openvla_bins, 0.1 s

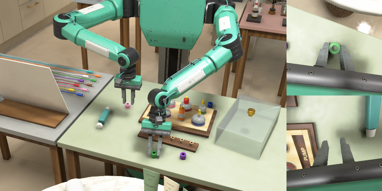R -64 24 1600, -1 85 53, -98 -11 17, 25. L 43 217 1416, -8 99 14, -98 -10 15, 23. Base. Camera 959, 1 -85 -53

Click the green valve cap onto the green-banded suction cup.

128 128 128 128 128 128 59 132 119 128 128 128 128 22 128 128 128
